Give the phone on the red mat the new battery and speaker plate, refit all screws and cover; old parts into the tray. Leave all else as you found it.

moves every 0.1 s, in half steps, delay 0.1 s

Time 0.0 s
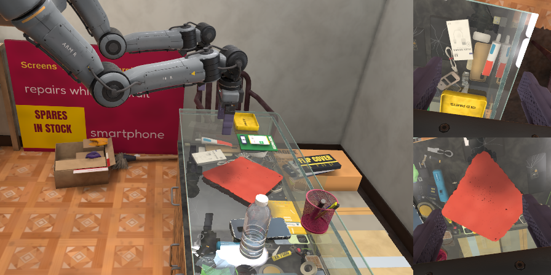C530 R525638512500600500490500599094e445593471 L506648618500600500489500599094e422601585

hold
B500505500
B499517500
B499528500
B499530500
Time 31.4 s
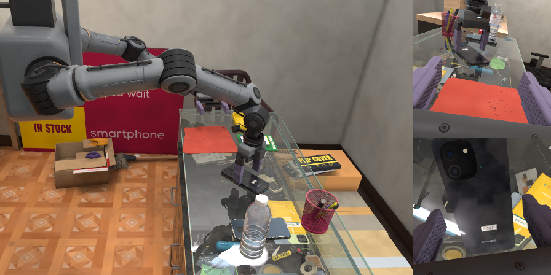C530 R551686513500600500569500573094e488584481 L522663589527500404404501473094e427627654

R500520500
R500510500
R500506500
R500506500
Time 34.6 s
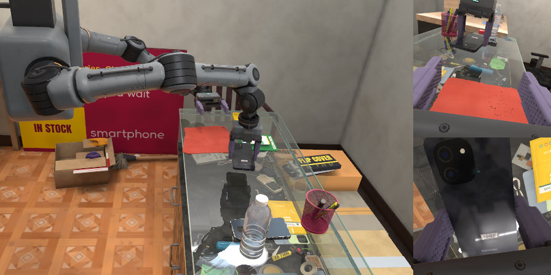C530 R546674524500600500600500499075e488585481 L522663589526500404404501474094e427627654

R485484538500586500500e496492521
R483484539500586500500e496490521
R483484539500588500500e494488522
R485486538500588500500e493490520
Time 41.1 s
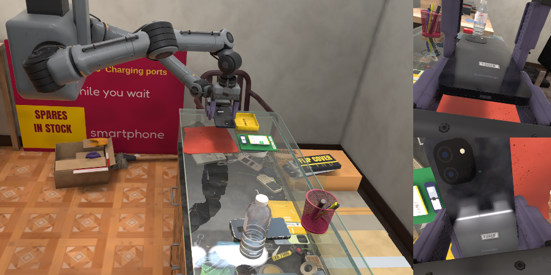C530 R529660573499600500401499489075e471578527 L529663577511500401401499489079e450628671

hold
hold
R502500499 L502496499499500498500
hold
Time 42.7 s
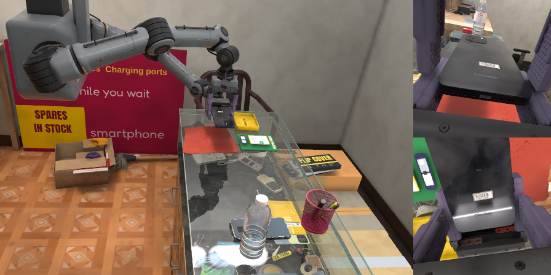C530 R528659585499600500401499489086e467579541 L528663577511500401401500489079e450628671

hold
R501500497
hold
R500500500
hold
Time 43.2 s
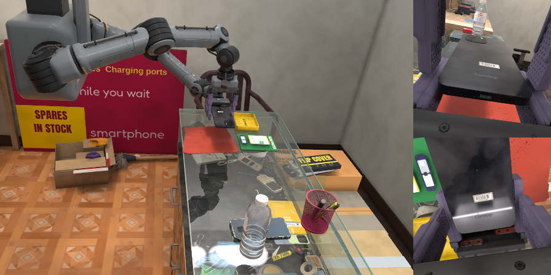C530 R528659585499600500401499489086e467579540 L528663577511500401401500489079e450628671

hold
R500500500502500499460
R500500500502500499460
R502500499500500500460
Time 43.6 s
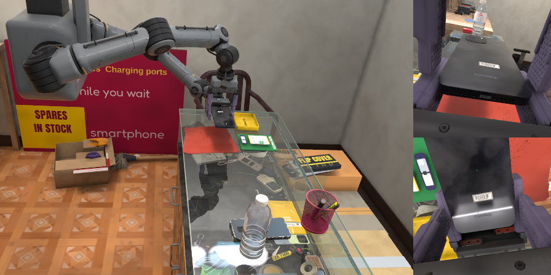C530 R528659585500600501401500489086e467579539 L528663577511500401401500489079e450628671

hold
R500500500500500500460
R500500500499500498490
R500500500499500498490
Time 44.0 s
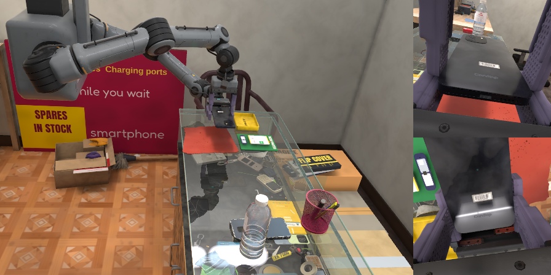C530 R528659585499600501401500489075e467579539 L528663577511500401401500489079e450628671

R500498500500500500490
R502496499
R502494499
R500492500
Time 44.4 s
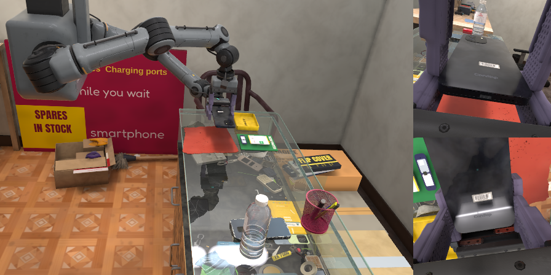C530 R528659585499600501401500489075e467579539 L528663577511500401401500489079e450628671

R500492500
R501492502
R501490502
R500490500
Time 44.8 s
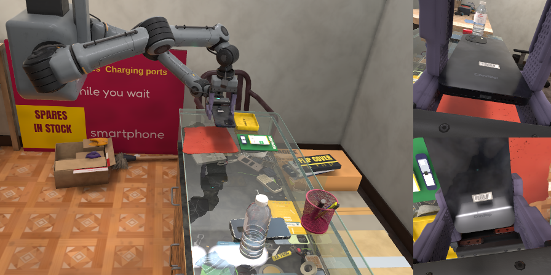C530 R528658585500600500401500489075e467578540 L528662577511500401401500489079e450628671

R500490500
hold
hold
R500490500
R500488500
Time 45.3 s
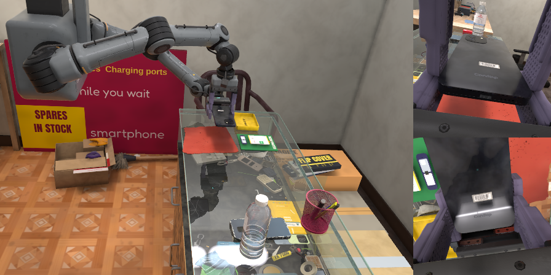C530 R528658585500600500401500489075e467578540 L529662577511500401401500489079e450628671

R500486500
hold
R498490501
hold
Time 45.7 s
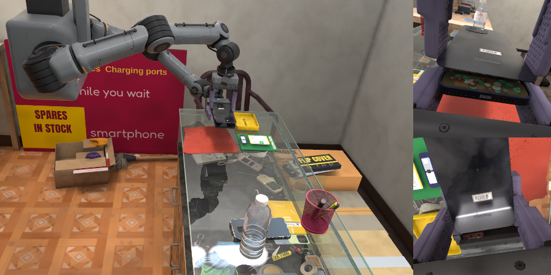C530 R528655585500600501401500489074e467577540 L528663577511500401401500489079e450628671

hold
hold
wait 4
R497484499
R490468499
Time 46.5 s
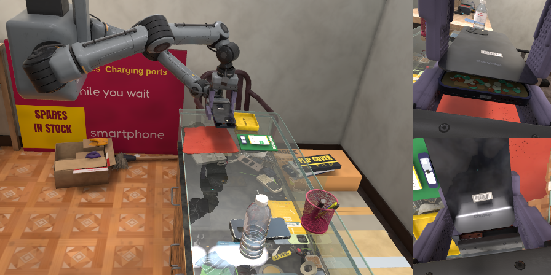C530 R528656585500600501401500489074e467577540 L528663577511500401401500489079e450628671

R469470499
R444482502e499454450
R421490503e498452439
R406500505e506474437
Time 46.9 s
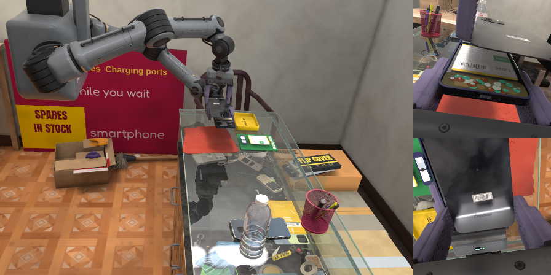C530 R521650585500600500401500489074e466570533 L528663577511500401401500489079e450628671

R407514514
R415532525 L501498502
R441556538 L507492512
R469574547 L516486523
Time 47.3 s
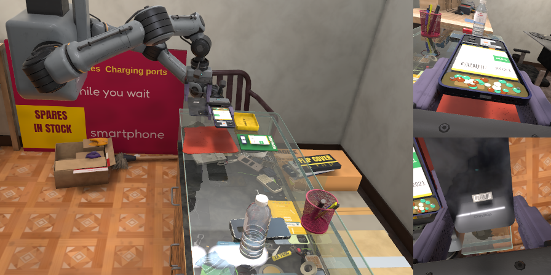C530 R501653589500600500401500489074e468568523 L528663577511500401401500489079e450628671

R493582552 L528476537
R506582552 L533470546
R509576545 L535468549
R507570537 L534470548
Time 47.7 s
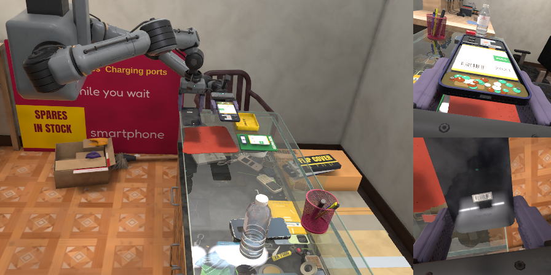C530 R497671599499600500401499489074e469579534 L534658585511500401401500489079e450627671

R505558525499500498500 L527476535
R505546513 L518484524
R503538505e498518513 L510492513
R501532502
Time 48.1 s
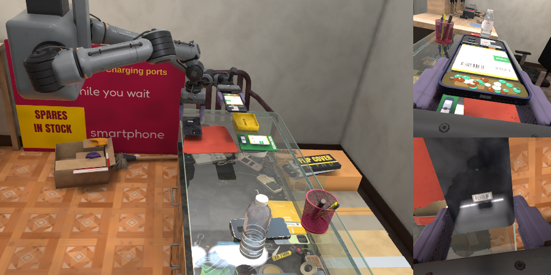C530 R499684606500600500401500489074e469589542 L539653593511500401401500489079e451626669

R500522500
R500512500
hold
R500502500
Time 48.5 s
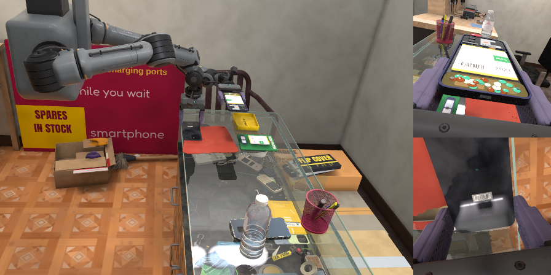C530 R499689606500600500401500489074e469591543 L540653594511500401401500489079e451626669

R500500500
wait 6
R500498500500500500514
hold
hold
hold
